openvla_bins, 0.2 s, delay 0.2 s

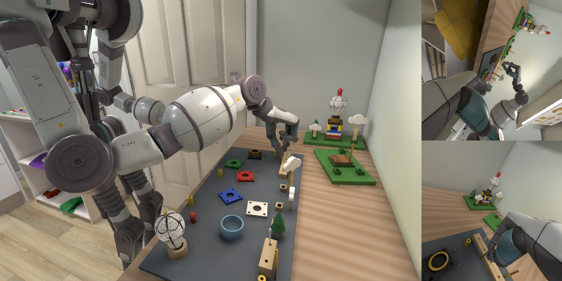R 244 25 746, 16 90 41, 96 -23 13, 0, tips 21 47 153, 25 67 155, 9 54 84. L -77 -94 907, 6 -27 -96, -64 -75 17, 119, tips 21 14 152, 30 -130 154, 6 -130 154. Base. Camera 415, -7 -91 -40

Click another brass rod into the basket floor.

135 112 121 128 126 127 1 128 128 128 128 128 128 128 128 128 128 128 128 128 128 128 255 128 128 128 128 128 128 128 128 128 128 128 128
